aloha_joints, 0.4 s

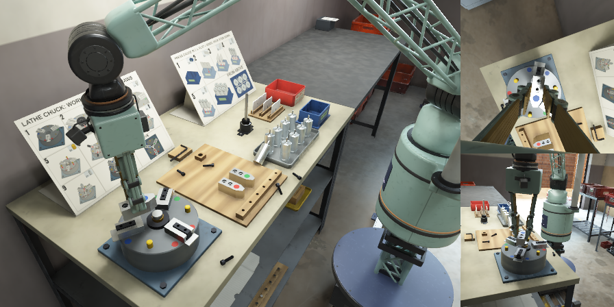R joints -55 51 63 -1 68 -8, 586 792 175, -1 -3 -100, 89 -45 0, 30. Torso joints 77. Base. Camera 94 1133 701, 45 -67 -58, -83 -56 1
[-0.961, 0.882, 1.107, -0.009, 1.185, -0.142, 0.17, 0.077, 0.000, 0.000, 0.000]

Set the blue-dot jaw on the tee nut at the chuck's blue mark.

[-0.965, 0.913, 1.082, -0.002, 1.147, -0.092, 0.10, 0.077, 0.000, 0.000, 0.000]
